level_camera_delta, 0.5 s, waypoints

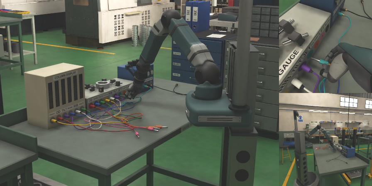R -75 738 2388, -65 75 -13, 43 50 75, 1, tips 16 35 106, 18 56 109, 7 46 62. Base. Camera 767, 0 28 96, 100 0 0

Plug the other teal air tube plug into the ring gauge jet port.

R499499502488518501499t503512495i503487492m500500500 B500500500
